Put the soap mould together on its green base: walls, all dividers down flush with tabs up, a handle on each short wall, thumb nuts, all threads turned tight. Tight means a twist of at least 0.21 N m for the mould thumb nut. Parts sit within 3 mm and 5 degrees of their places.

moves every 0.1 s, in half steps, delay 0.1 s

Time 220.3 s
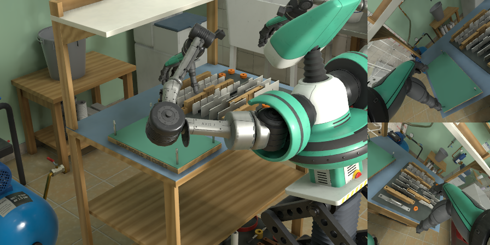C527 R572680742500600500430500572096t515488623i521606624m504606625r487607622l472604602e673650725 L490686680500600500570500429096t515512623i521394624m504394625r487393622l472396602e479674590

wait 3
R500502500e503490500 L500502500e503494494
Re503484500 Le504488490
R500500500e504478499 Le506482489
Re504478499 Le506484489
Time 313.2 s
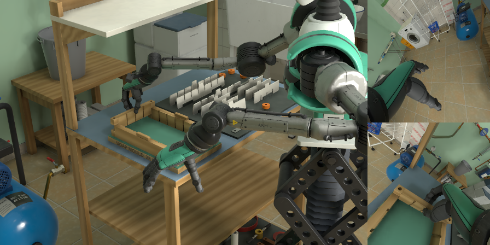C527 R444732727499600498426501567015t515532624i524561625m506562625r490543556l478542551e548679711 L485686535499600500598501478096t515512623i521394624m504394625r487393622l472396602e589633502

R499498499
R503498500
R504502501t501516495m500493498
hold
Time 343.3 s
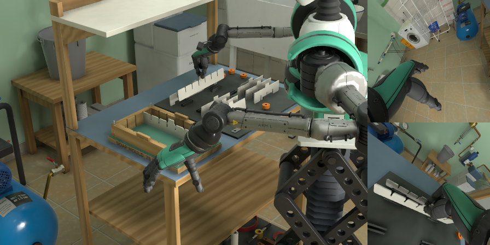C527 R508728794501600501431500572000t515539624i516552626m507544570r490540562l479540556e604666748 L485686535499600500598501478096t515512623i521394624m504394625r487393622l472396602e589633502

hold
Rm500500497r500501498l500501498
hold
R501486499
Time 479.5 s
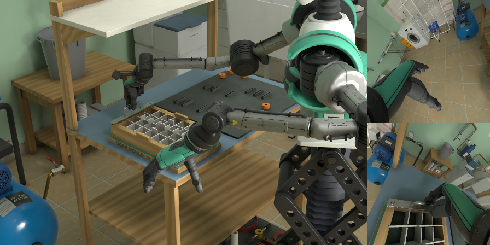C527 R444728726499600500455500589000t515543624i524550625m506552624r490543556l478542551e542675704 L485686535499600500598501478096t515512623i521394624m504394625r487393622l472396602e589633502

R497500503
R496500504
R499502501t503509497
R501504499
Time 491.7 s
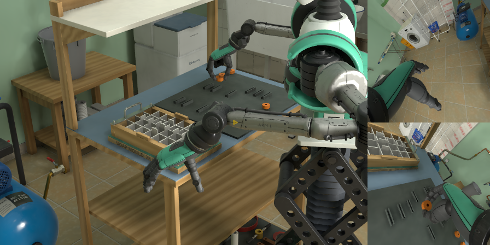C527 R525719764501600501400501509022t515528624i524566625m506566625r490543556l478542551e629672738 L485686535499600500598501478096t515512623i521394624m504394625r487393622l472396602e589633502

R463492415499460501500e472484523
R463492415499460501500
R463494415499460501500
R464494417499460501500
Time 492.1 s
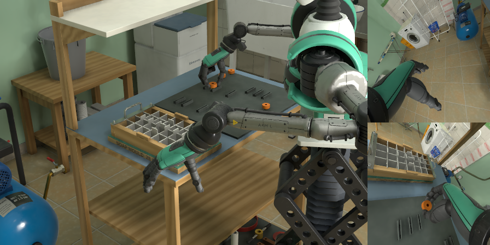C527 R517717746501600501402501480022t515528624i524566625m506566625r490543556l478542551e623668743 L485687535499600500598501478096t515512623i521394624m504394625r487393622l472396602e589633502

R467496422499462501500
R479498451500476500500
R491498480
hold
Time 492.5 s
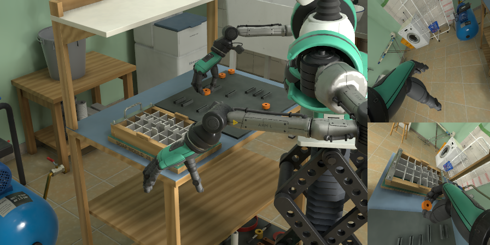C527 R511717731501600502410502457022t515528624i524566625m506566625r490543556l478542551e615665747 L485686535499600500598501478096t515512623i521394624m504394625r487393622l472396602e589633502

hold
R486498466499484501500
R470498431499468501500
R462498417500460500500
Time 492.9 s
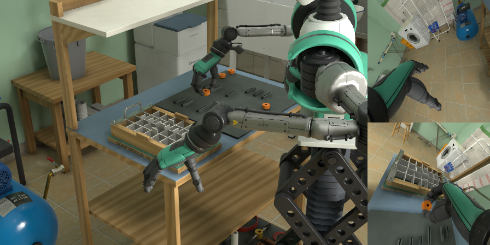C527 R510717729501600501412501453022t515528624i524566625m506566625r490543556l478542551e613666747 L485686535499600500598501478096t515512623i521394624m504394625r487393622l472396602e589633502

R462498414500460500500
R463498415500460500500
R464500414499460501500
R466500415499460501500
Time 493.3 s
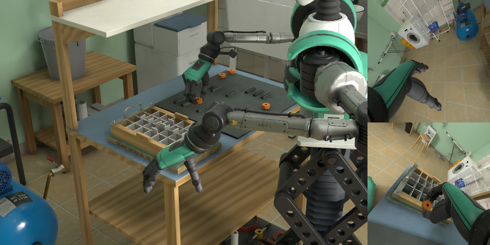C527 R502717711501600501429502430022t515528624i524566625m506566625r490543556l478542551e599673745 L485686535499600499598501478096t515512623i521394624m504394625r487393622l472396602e589633502

R464500414500460500500
R463500415500460500500t502510498
R463502415500460500500
R464502417499460501500
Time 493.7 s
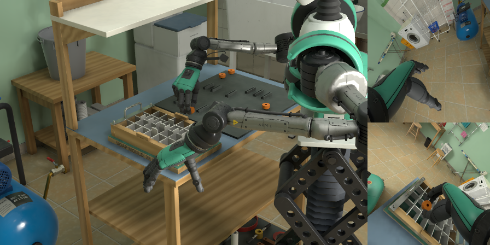C527 R495717693501600501452502412022t515528624i524566625m506566625r490543556l478542551e582680737 L485686535499600499598501478096t515512623i521394624m504394625r487393622l472396602e589633502

R466500415499460501500
R466500415500460500500
R466500415500460500500
R467502422500464500500
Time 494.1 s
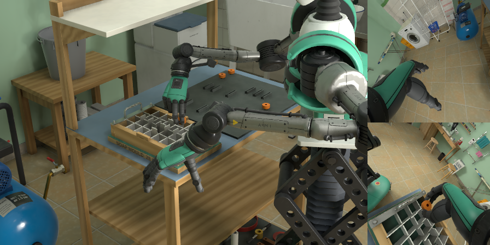C527 R487717675501600501479501402022t516528624i524566625m506565625r490543556l478542551e566682727 L485686535499600499598501478096t515512623i521394624m504394625r487393622l472396602e589633502

R470506431500468500500
R476520445499474501500
R483534458499482501500
R490544476499490501500
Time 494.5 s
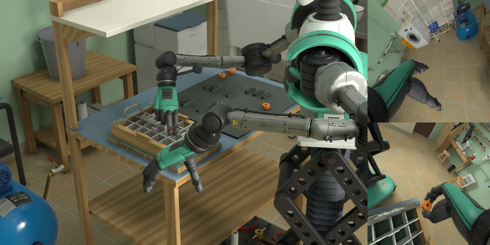C527 R481720661501600501503501400022t516528624i524566625m506565625r490543556l478542551e553681715 L485687535499600500598501478096t515512623i521394624m504394625r487393622l472396602e589633502

R496542490
R500528500
hold
hold
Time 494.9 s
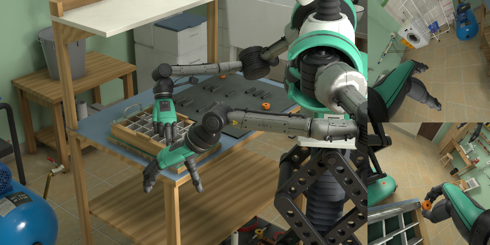C527 R480728658501600501508501400022t516528624i524566625m506565625r490543556l478542551e551682711 L485686535499600500598501478096t515512623i521394624m504394625r487393622l472396602e589633502

hold
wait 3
R503500500
R506500500t500510497m500496498
R511500500501500499500
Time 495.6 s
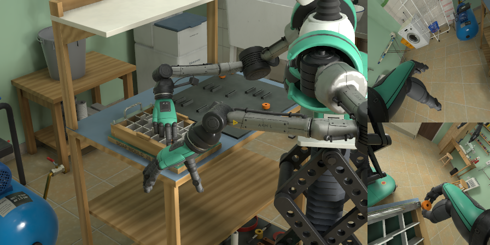C527 R480728658500600501507501400022t516528624i524566625m506565625r490543556l478542551e552682711 L485686535499600500598501478096t515512623i521394624m504394625r487393622l472396602e589633502

R513500501
R513502501
R511502500500498500500
R511502500
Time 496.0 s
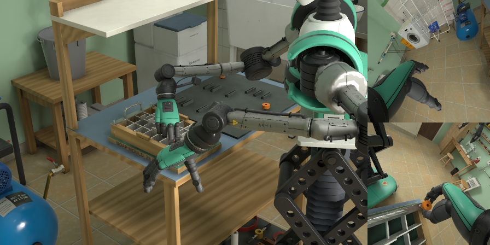C527 R482728658501600501508501400022t515528624i524566625m506565625r490543556l478542551e553683712 L485686535499600500598501478096t515512623i521394624m504394625r487393622l472396602e589633502

R508502500
R503504500
R500506500
R500508500
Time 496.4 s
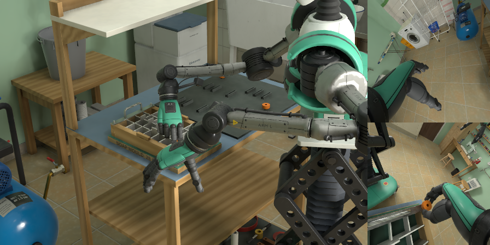C527 R484729658501600501508501400022t515528624i524566625m506565625r490543556l478542551e554684713 L485686535499600500598501478096t515512623i521394624m504394625r487393622l472396602e589633502

R500508500
R500506500
R500504500
R500504500
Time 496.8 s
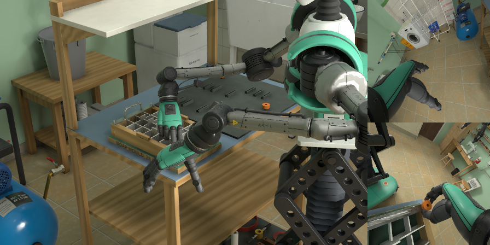C527 R484730658501600501508501400022t515528624i524566625m506565625r490543556l478542551e554684712 L485686535499600500598501478096t515512623i521394624m504394625r487393622l472396602e589633502

R500504500
R500504500
hold
R500500500
hold
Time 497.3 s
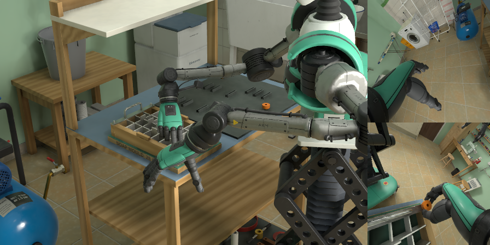C527 R484731658501600501508501400022t515528624i524566625m506565624r490543556l478542551e554684712 L485686535499600500598501478096t515512623i521394624m504394625r487393622l472396602e589633502

hold
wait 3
R497500500500508500500
R497500500501550501500
R499500501501596501500
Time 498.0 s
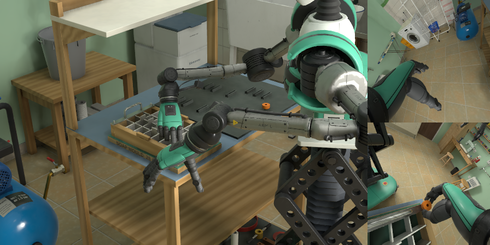C527 R484731658501600501503501400022t515528624i524566625m506565624r490543556l478542551e555685712 L485686535499600500598501478096t515512623i521394624m504394625r487393622l472396602e589633502

R499500501500620503500
R499500501500624503500e578542507
R499500501500624503500
R497500500500626503500
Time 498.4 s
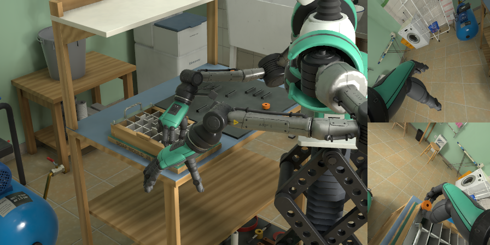C527 R484731658501600502429502430022t515528624i524566625m506565624r490543556l478542551e569692717 L486686535499600500598501478096t515512623i521394624m504394625r487393622l472396602e589633502

R497500500500626503500
R497500500501626501500
R500500500500624500500t501511498m500498500e487526408
R500500500503624500500t501509498i500496499e456502425
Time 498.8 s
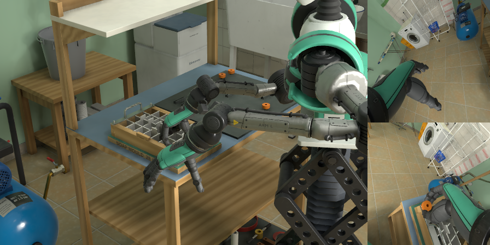C527 R484730657501600500401501511022t514527624i524565625m506565624r490543556l478542551e577701704 L485686535499600500598501478096t515512623i521394624m504394625r487393622l472396602e589633502

R497500500503626500500t501503500i500499500m500499500e443492418
R497498500503610500500t501499500i500501500m500500499
R500500500503526500500t501499500m500501500
R499500501503436500500t501499500i500503500m500502500
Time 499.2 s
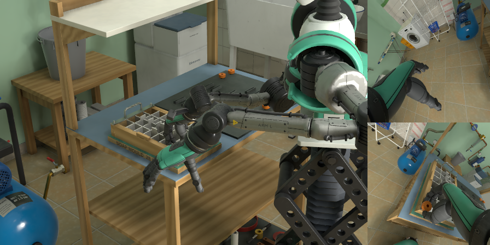C527 R484730657500600500437500578025t513526624i524566625m506566625r490543556l478542551e569701687 L485687535499600500598501478096t515512623i521394624m504394625r487393622l472396602e589633502

R500502503501388499500i500502500e531494607
R500500503501376499500i500501500
R500498503500374500500t500500499
R500498500499374499500
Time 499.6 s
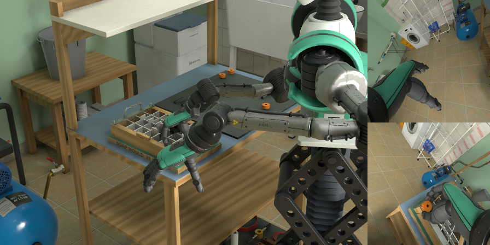C527 R484731658500600503401500512028t515524625i524568625m506567625r490543556l478542551e573700703 L485686535499600500598501478096t515512623i521394624m504394625r487393622l472396602e589633502

R499498499499376499500
R499498499496376499500m500501500r500499501l500499501
R499498501496378499500i500501500m500502500r500499502
R499496501496380499500t500501501i500500501m501499501r500498510l501498509
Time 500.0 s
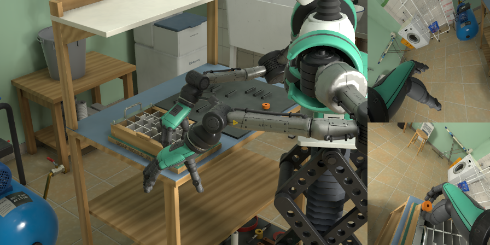C527 R484731657500600503427502431029t515524624i524568625m506568625r490542556l478541551e570690720 L485686535499600500598501478096t515512623i521394624m504394625r487393622l472396602e589633502

R499496501497380500500t500499501i500497501m501496501
R499496499497388500500i500496500
R499496499497462500500t500501500m500499500
R501498499499554499500t500506499i499497499m499498499l500500499
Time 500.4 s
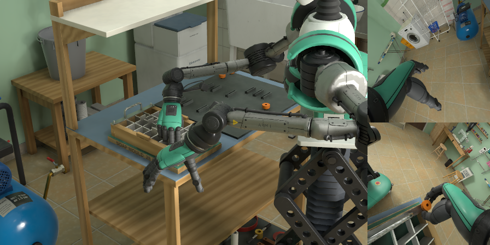C527 R484731657499600502497502400027t515523625i524566626m507565626r490540566l479539560e557682719 L485687535499600500598501478096t515512623i521394624m504394625r487393622l472396602e589633502

R503500503499608499500t501511498i499496499m499497498r500500497l500500497
R503498503499620501500t501512497i499495499m500495498l501500497
R501498499499620501500r500500497e557540494
R500498497499618501500t503510498i499492498m500494498r500500497l501501498
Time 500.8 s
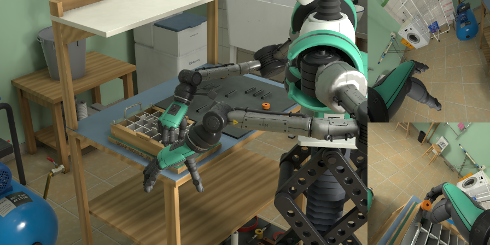C527 R484731658500600502431502427023t513528624i524566626m506565625r490540563l479539557e566686723 L485686535499600500598501478096t515512623i521394624m504394625r487393622l472396602e589633502

R499498496500620503500l500500498
R499498496501624501500t504510498r500500497l500500498
R500498497501626501500i499494499m500496499r500500497l500500498
R499498496501626501500i499495499m500497499
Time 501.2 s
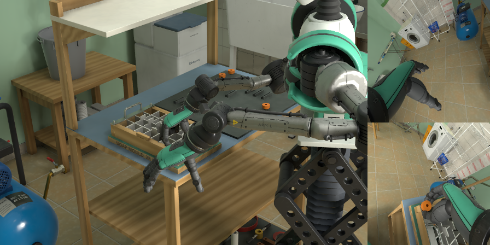C527 R484731658501600501400501504022t513526624i524564625m506563625r490540560l479540555e573696713 L485686535499600500598501478096t515512623i521394624m504394625r487393622l472396602e589633502

R497498497501626501500t502505499i500498499m500499499r500501500
R497496497501622501500t499500500i500501500m500500499r500500502l500500501e457504381
R499496496503556500500t500499500m500501500
R497498497503460500500i500502500m500502500
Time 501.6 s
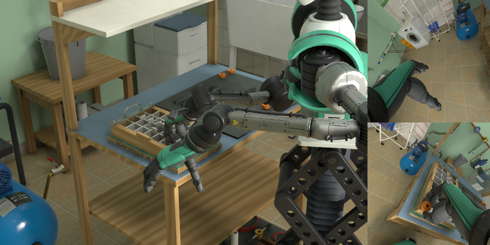C527 R484730657500600500436500577025t511524624i524565625m506564625r490540560l479540554e568701689 L485686535499600500598501478096t515512623i521394624m504394625r487393622l472396602e589633502

R497500500503396500500t502498500i500503500m500501500e529494599
R501500501500378500500t501498500i500503500m500502500
R501498501499376499500
R500498500499376499500i500502500m500503500r500500501l500500501
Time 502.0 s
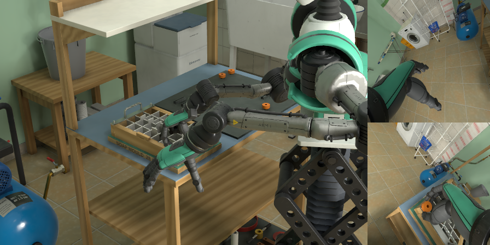C527 R484731657501600502402500519030t513522624i524568625m506567625r490540561l478540555e572700703 L485686535499600500598501478096t515512623i521394624m504394625r487393622l472396602e589633502

R499498499497376500500t501501500r500500502l501499502
R500498500497376500500m500502500r500501503l501499504
R499498501497378500500r500501503
R499498501496380499500t501502500i500499500r500500503l500500503
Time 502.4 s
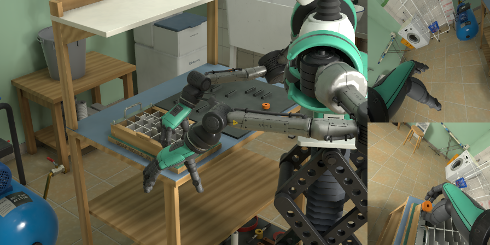C527 R484731657500600503423502436032t514523624i524569625m506569625r490541563l479539558e570690720 L485686535499600500598501478096t515512623i521394624m504394625r487393622l472396602e589633502

R499496501497380497500t501506500i500495500m500496500
R499496499496378499500
R499496499496406499500t500505500i500495500m500496500
R499496499497452500500t500499500i499499500m500496500
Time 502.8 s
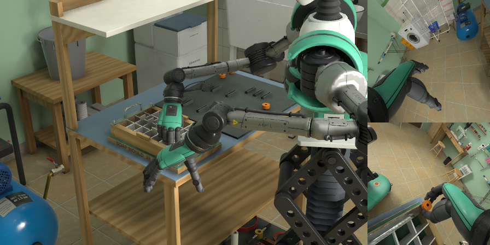C527 R484731658500600502496502400025t515527625i524567626m506566625r490540566l479539560e557682720 L485686535499600499598501478096t515512623i521394624m504394625r487393622l472396602e589633502

Rt499504499i499497499m500499500
Rt499509498i499495499m500499499r500500498l500501498
Rt500514496i499493498m500497498r500500497l501500497
Rt500512497m500496498l501500497
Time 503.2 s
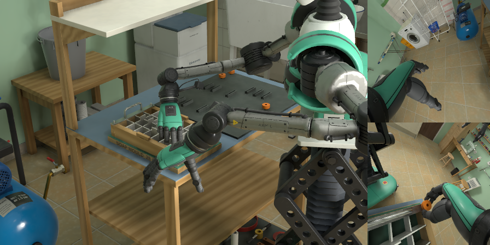C527 R484731658500600501508501400023t515528625i524566626m506565625r490540564l479539559e553680717 L485686535499600500598501478096t515512623i521394624m504394625r487393622l472396602e589633502

Rt500512497i499492498m500495498r500500497l501500497
R500496497r500500497
Rl500500498
Rr499500497l500500498
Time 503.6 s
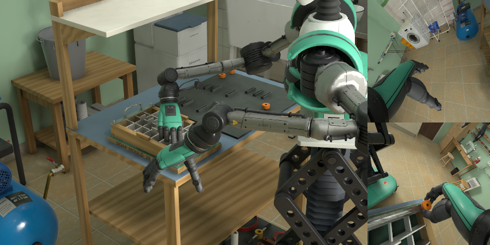C527 R484731658500600501508501400022t515528624i524566626m506565625r491540560l479539555e553680717 L485686535499600500598501478096t515512623i521394624m504394625r487393622l472396602e589633502

hold
Rm500496499r500501497l500501498
R501496499500510500500
R501496499501552499500
R501496499501596499500r499501499l500501499
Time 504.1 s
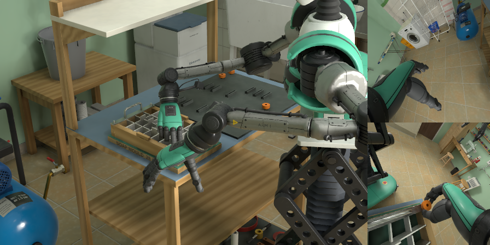C527 R484731658500600501505501400022t515528625i524566626m506564625r490541557l479540552e554680717 L485686535499600500598501478096t515512623i521394624m504394625r487393622l472396602e589633502

R503496500500618500500
R501496499499620501500
R501496499500618503500t503513497i499494498r500502499l500501499
R500496497500618503500e540550466
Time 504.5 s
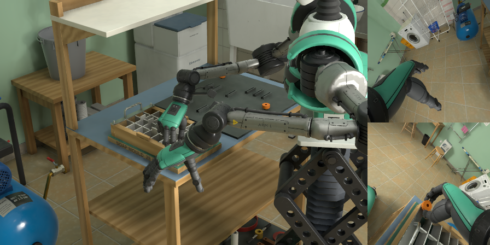C527 R484731658502600502436502423022t513528624i524565626m506565625r490542557l478541552e566685724 L485686535499600500598501478096t515512623i521394624m504394625r487393622l472396602e589633502

R499496499501620501500
R499496499501624501500
R499496499501624501500
R499496499503626500500t503510498i499495499
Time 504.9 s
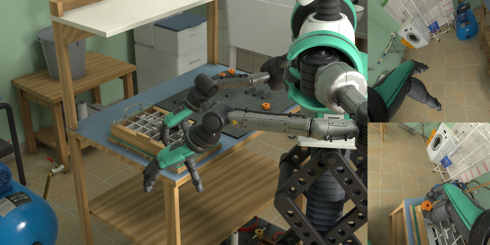C527 R484731657501600500400501497022t513528625i524565625m506565625r490543556l478542551e572696713 L485686535499600500598501478096t515512623i521394624m504394625r487393622l472396602e589633502

R499496499503626500500t501504499i500498499m500499499
R499496499504614499500t501500500i500501500m500501500e459502388
R500496497504536499500t501499500i500502500m500502500
R500498500504444499500t501499500i500503500m500502500
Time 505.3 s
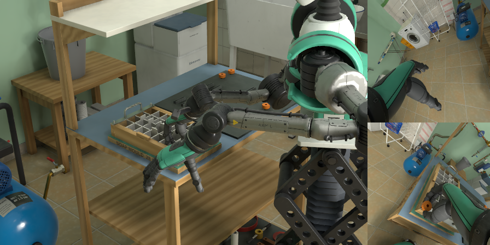C527 R484730657500600499433501574024t512526625i525565625m506566625r490543556l478542551e567700690 L485686535499600500598501478096t515512623i521394624m504394625r487393622l472396602e589633502

R503502503501390499500t501498500i500503500m500502500e531490607
R504502504500376500500t500497500i500503500m500503500
R503500503500374500500m500502500
R500500500499374499500r500499501l500500501
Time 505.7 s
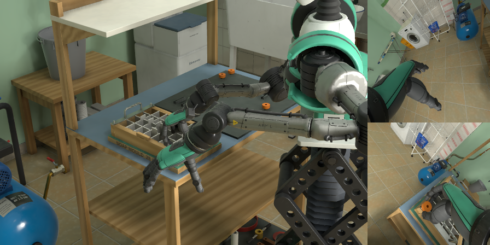C527 R484730657501600501403500525030t514524625i524569625m506569625r490543556l478542551e571698706 L485686535499600500598501478096t515512623i521394624m504394625r487393622l472396602e589633502

R500500500499378499500t501500500r500498504l500498504
R500500500499380499500r500499503l500499503
R500500503499382499500t501501500i499500500r500499506l501499504
R499500504496382499500t501503500i499499500m500499500r500499507l501498506
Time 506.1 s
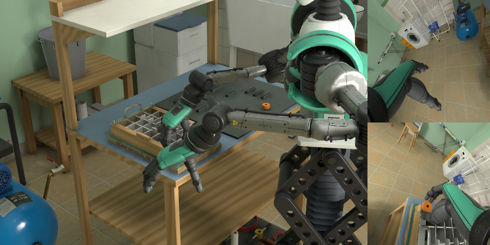C527 R484731657501600503419502442032t514523625i524570625m506570625r490542559l478541554e569688722 L485687535499600500598501478096t515512623i521394624m504394625r487393622l472396602e589633502

R500500503496380499500t501507500i500495500m500495500r500499506
R500498500496380499500i500495500
R500498497499444499500t500503500i500495500m500495500
R499500499499538499500t499504499i500499500m500499500
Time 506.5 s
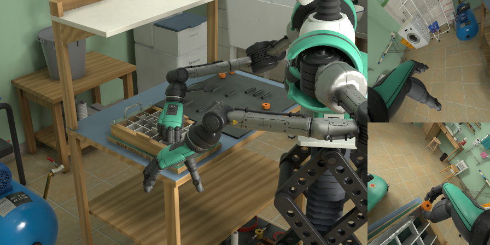C527 R484731658500600502489502401025t516527625i524566625m506566626r490540566l478539560e557681720 L485686535499600499598501478096t515512623i521394624m504394625r487393622l472396602e589633502

R501500501500600500500t498510497i500499499m500498499r500500499l500501499
R503500500499618501500t500514496i499497499m500497498r500500497l501500497e572544515
R501500499499618501500t502513497i499495499m500495498l501501497
R499500499500618500500t504512497r500500497e549556465
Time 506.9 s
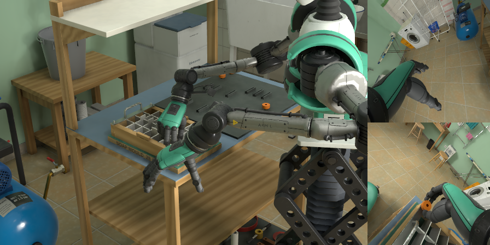C527 R484731658501600502443502418023t513528624i524566625m506565625r490541565l479539558e565685724 L485686535499600500598501478096t515512623i521394624m504394625r487393622l472396602e589633502

R497500497503620500500i499494498r500500497l501501498
R499498499501624501500l500500498
R499498499501626501500r500500497l500500498
R499498499503626500500e479532394
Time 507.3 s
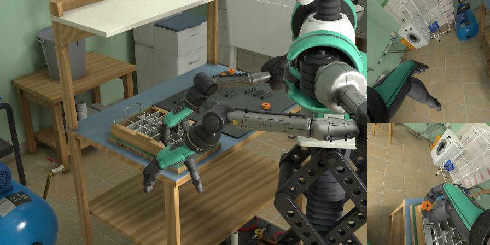C527 R484731657501600501401501488022t514528624i524565625m506565625r490541561l479540555e573696714 L485686535499600500598501478096t515512623i521394624m504394625r487393622l472396602e589633502

R499498499503624500500t502506498i499498499m500498499r500500499e460516393
R499498499503624500500t499500500i500500501m500501500r500500501l500500501
R499498499504572499500t500499500i500501500
R500498497504480499500t501499500i500502500m500502500r500500501
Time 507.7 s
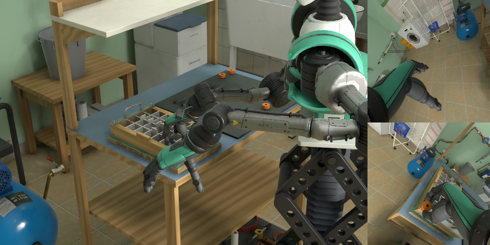C527 R484730657500600500428500569024t513526624i524565625m506565625r490540560l479540554e568701692 L485687535499600500598501478096t515512623i521394624m504394625r487393622l472396602e589633502

R501500501503406497500t501499500i500503500m500502500e524492589
R503502503501380499500t501498500i500503500m500502500
R503500503499374499500m500502500
R503502500499374499500e510458606
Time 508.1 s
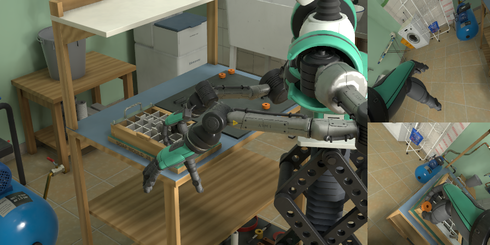C527 R484730657501600502406500534030t514524625i524568625m506568625r490540561l478540555e571699703 L485686535499600500598501478096t515512623i521394624m504394625r487393622l472396602e589633502

R500500500499376499500m500501500r500500502l500500502
R500500500499380499500l501499502
R499498501497380500500t501500500r500500503l501499503
R499498501496380499500l500500502
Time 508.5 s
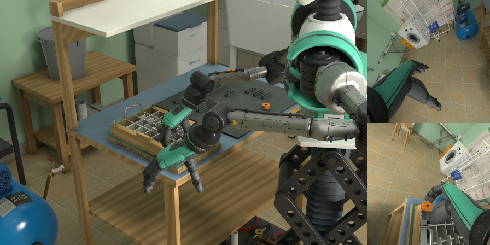C527 R484731657501600503414502449031t514523625i524569625m506569625r490540562l479539557e570689721 L485687535499600500598501478096t515512623i521394624m504394625r487393622l472396602e589633502

R499498501496380499500t501506500i500496500m500495500r500500503l500500502
R500498500496378499500t500506500
R500498500497394500500t500506500i500496500m500495500
R500496497499438499500t499500500i500495500m501500500
